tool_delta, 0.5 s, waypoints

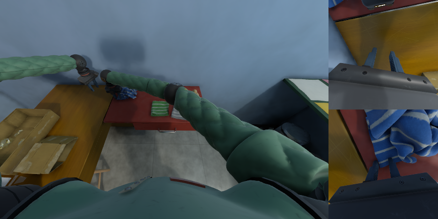R -379 661 638, 3 100 0, 100 -3 -1, 29. L -533 567 651, 0 100 0, -39 0 -92, 36. Base. Head 0 52. Camera 1434, 0 79 61, 100 -1 0

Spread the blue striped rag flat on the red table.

R500509502507500500487 L500500500 B500500500 E501500
